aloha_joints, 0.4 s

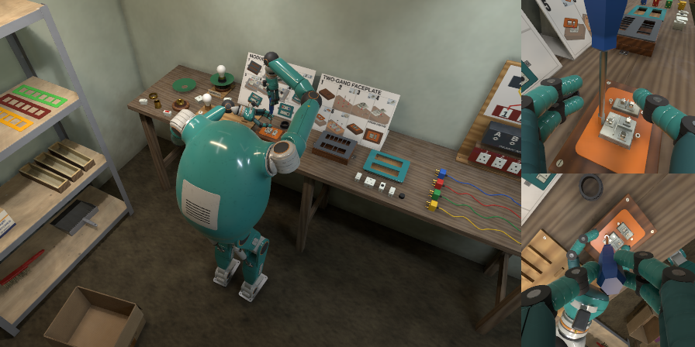R joints 113 22 -63 69 91 -104 -161, 501 62 1041, 2 -3 -100, -62 -78 1, 14, tips 0 -16 145, 12 14 146, -12 16 146. L joints 31 37 -13 113 82 -53 52, 491 67 915, 37 -87 -33, -92 -39 -1, 49, tips 0 34 145, 12 -33 146, -12 -32 146. Torso joints 450. Base. Camera -874 -666 2171, 59 34 -73, 50 -87 0
[0.544, 0.652, -0.228, 1.969, 1.424, -0.920, 0.903, 0.39, 0.000, 0.034, 0.145, 0.012, -0.033, 0.146, -0.012, -0.032, 0.146, 1.965, 0.389, -1.101, 1.198, 1.587, -1.814, -2.805, 0.11, 0.000, -0.016, 0.145, 0.012, 0.014, 0.146, -0.012, 0.016, 0.146, 0.450, 0.000, 0.000, 0.000]

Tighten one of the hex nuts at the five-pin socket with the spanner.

[0.546, 0.653, -0.227, 1.970, 1.423, -0.920, 0.905, 0.39, 0.000, 0.034, 0.145, 0.012, -0.032, 0.146, -0.012, -0.032, 0.146, 1.967, 0.388, -1.105, 1.182, 1.615, -1.820, -2.108, 0.00, 0.000, -0.005, 0.140, 0.012, 0.009, 0.144, -0.012, 0.004, 0.141, 0.449, 0.000, 0.000, 0.000]
